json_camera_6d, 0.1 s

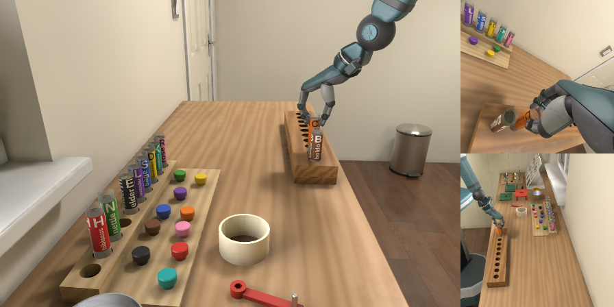R 210 -84 851, 2 92 39, -77 -23 60, 19, tips 15 29 124, 24 63 125, 6 63 125. Base. Camera 394, -1 -92 -39
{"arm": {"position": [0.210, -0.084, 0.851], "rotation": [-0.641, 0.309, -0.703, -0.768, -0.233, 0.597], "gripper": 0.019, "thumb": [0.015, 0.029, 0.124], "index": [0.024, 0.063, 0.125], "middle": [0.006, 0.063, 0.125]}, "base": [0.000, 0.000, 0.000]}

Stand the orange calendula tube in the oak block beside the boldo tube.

{"arm": {"position": [0.211, -0.068, 0.856], "rotation": [-0.641, 0.309, -0.703, -0.768, -0.234, 0.597], "gripper": 0.004, "thumb": [0.016, 0.047, 0.119], "index": [0.023, 0.054, 0.122], "middle": [0.006, 0.055, 0.122]}, "base": [0.000, 0.000, 0.000]}
